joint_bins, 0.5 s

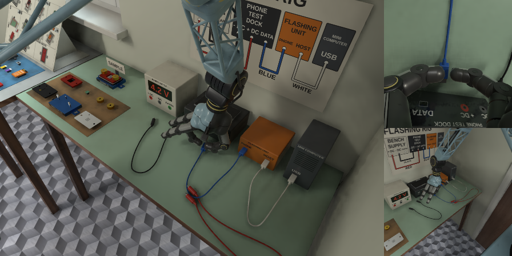R joints 25 56 22 99 -19 34 -111, 706 -65 18, -8 15 -99, -42 89 17, 8, tips 0 -17 157, 30 123 158, 0 13 158, -30 124 158. Torso joints 581. Camera 248 -457 676, 52 50 -69, 71 -70 3

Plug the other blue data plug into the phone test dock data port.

130 129 128 125 128 130 126 9 128 125 130 128 133 124 128 134 133 128 130 126 128
